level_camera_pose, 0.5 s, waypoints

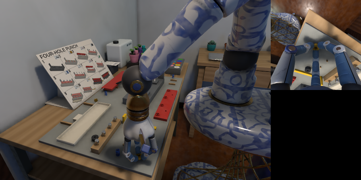R 0 414 375, 0 100 0, -94 0 35, 12, tips 0 -14 145, 13 6 146, -12 7 146. Base. Camera 453, -1 45 89, 100 3 0
R500604344500600500406500535012t500500500i500500500m500500500 B500500500

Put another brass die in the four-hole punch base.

R500586364501600500409501541000t500509495i487493492m513493492
